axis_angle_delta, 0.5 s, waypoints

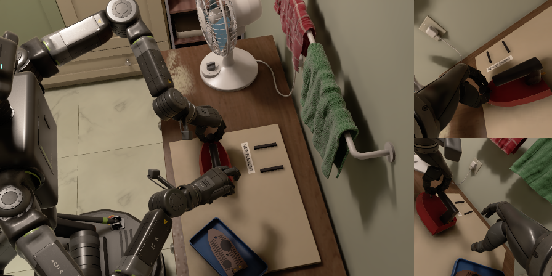R 512 -170 158, 34 18 -92, 82 43 38, 80, tips 15 -1 125, 24 94 125, 6 94 125, -10 40 66, -22 39 59. L 520 47 91, 0 1 -100, -99 -13 0, 20, tips 15 -29 124, 24 -63 125, 6 -65 125, -10 -41 64, -21 -40 58. Camera 422 -836 1343, 6 58 -82, 98 -19 -6

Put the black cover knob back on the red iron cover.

right position: 0.0 0.0 0.0; rotation: 0.91 0.19 0.37 0.1; thumb: 0.0 0.0 0.0; index: 0.0 0.0 0.0; middle: 0.0 0.0 0.0; ring: 0.0 0.0 0.0; little: 0.0 0.0 0.0
left position: -0.1 -0.1 -0.6; gripper: 0.3; thumb: 0.0 -0.8 -0.2; index: -0.1 0.5 -0.1; middle: 0.0 0.6 -0.2; ring: 0.0 0.0 -0.5; little: 0.1 -0.1 -0.3
